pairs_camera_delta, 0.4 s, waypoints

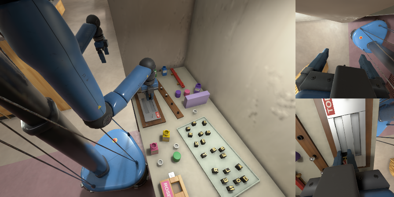R 11 -7 793, 6 66 75, -96 23 -13, 17. L -296 -290 925, 6 65 76, 1 76 -65, 94. Base. Camera 629, -6 -66 -75

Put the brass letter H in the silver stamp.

R: position x=+0 y=+1 z=+1 rotation rx=-0.1 ry=-0.1 rz=+0.1 grip=+15 | L: position x=+0 y=+0 z=+0 | base forward=+0 left=+0 turn_left=+0.0
